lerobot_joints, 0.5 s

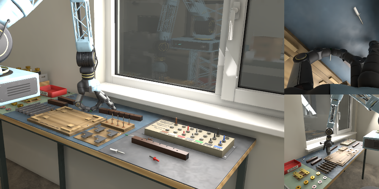R joints -2 46 5 122 -28 7 72, 612 63 5, 11 2 -99, 77 -64 7, 0, tips 0 -14 157, 30 116 164, 0 7 160, -30 117 163. Torso joints 512. Camera -449 -945 509, 80 53 -27, 55 -83 2
{"j1.pos": -1.6, "j2.pos": 45.5, "j3.pos": 5.4, "j4.pos": 122.4, "j5.pos": -28.0, "j6.pos": 6.8, "j7.pos": 72.5, "grip.pos": 0, "thumb_x.pos": 0.0, "thumb_y.pos": -13.6, "thumb_z.pos": 157.3, "index_x.pos": 30.3, "index_y.pos": 116.2, "index_z.pos": 163.9, "middle_x.pos": 0.0, "middle_y.pos": 7.2, "middle_z.pos": 159.9, "ring_x.pos": -30.3, "ring_y.pos": 117.2, "ring_z.pos": 163.4, "t1.pos": 512.3}

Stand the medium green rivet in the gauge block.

{"j1.pos": -0.7, "j2.pos": 43.6, "j3.pos": 6.5, "j4.pos": 123.0, "j5.pos": -27.6, "j6.pos": 8.3, "j7.pos": 71.9, "grip.pos": 0, "thumb_x.pos": 0.0, "thumb_y.pos": -9.6, "thumb_z.pos": 155.2, "index_x.pos": 30.3, "index_y.pos": 100.6, "index_z.pos": 174.1, "middle_x.pos": 0.0, "middle_y.pos": 0.9, "middle_z.pos": 156.4, "ring_x.pos": -30.3, "ring_y.pos": 109.1, "ring_z.pos": 169.3, "t1.pos": 512.3}
